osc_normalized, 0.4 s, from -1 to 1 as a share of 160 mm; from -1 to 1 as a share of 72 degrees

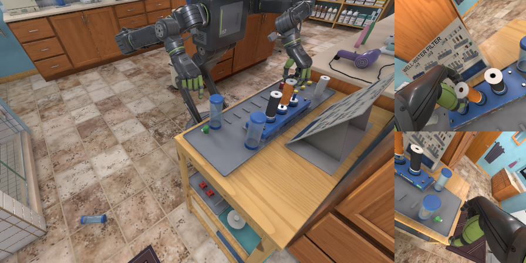R 363 -460 995, 1 1 -100, 100 -1 1, 52, tips 15 1 124, 15 92 126, 6 44 75, -10 40 66, -22 39 60. L 559 -100 978, 1 -4 -100, -100 1 -1, 34, tips 15 -20 124, 24 -69 125, 6 -69 125, -10 -43 56, -22 -42 51. Base. Camera 862 -816 1379, -57 42 -70, 62 78 -3

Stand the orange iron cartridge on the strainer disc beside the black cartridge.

[0.000, 0.000, 0.000, 0.000, 0.000, 0.000, -0.08, 0.000, 0.000, 0.000, 0.000, 0.000, 0.000, 0.000, 0.000, 0.000, 0.000, 0.000, 0.000, 0.000, 0.000, 0.000, -0.003, 0.000, -0.137, 0.000, 0.000, 0.000, 0.60, 0.000, 0.000, 0.000, 0.000, 0.000, 0.000, 0.000, 0.000, 0.000, 0.000, 0.000, 0.000, 0.000, 0.000, 0.000, 0.000, 0.000, 0.000]
